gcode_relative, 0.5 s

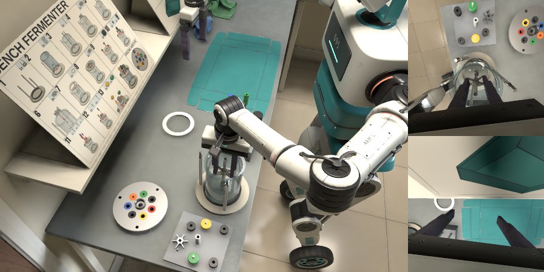R 550 -240 232, 0 0 -100, -39 -92 0, 128. L 447 230 122, 0 2 -100, 97 -26 -1, 40. Base. Camera 501 791 973, 1 -63 -77, -100 -2 0

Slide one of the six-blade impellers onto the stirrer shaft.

T2 G91 G1 X0.0 Y0.5 Z-48.8 A0.0 B0.0 C0.0 S30.6
